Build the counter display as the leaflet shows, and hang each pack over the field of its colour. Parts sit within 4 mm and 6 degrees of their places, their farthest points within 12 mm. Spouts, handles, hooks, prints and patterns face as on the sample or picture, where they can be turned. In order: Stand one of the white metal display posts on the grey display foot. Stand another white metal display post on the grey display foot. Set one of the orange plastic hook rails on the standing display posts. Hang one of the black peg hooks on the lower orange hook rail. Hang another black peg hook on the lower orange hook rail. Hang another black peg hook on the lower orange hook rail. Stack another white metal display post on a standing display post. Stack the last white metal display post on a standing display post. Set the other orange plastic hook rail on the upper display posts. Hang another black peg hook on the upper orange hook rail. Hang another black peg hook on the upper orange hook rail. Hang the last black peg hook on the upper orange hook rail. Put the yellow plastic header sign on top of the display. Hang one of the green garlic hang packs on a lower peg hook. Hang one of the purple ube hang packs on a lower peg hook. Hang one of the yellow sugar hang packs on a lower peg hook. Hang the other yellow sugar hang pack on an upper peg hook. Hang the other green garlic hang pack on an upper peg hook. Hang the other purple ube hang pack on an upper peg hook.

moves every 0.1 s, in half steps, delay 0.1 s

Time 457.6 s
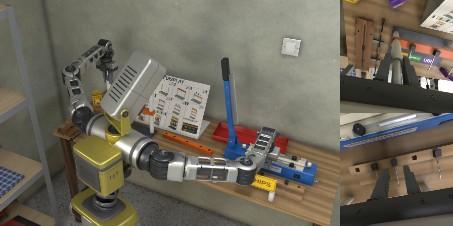C533 R606800597511597523590500457029e566742521 L411762726500600500589499455023e380719662

hold
L501496498500500500517
hold
hold
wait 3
L497490501
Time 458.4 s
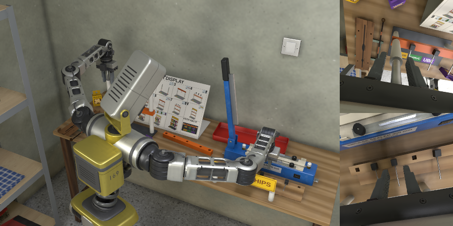C533 R606800597511597523590500457029e566741521 L411761725500600500589499455040e380718662

L498468499
L500446500
L502436501
L511428496499502502500
L527420487499508502500
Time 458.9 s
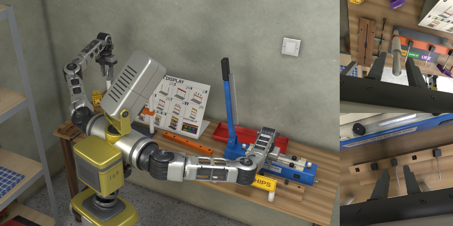C533 R606800597511597523590500457029e566742521 L411749726500600499589499455040e385712662

L552422472498514499500
L579434459498522499500
L593442452497526501500
L597444448497526501500
L597446448496526498500e557458488
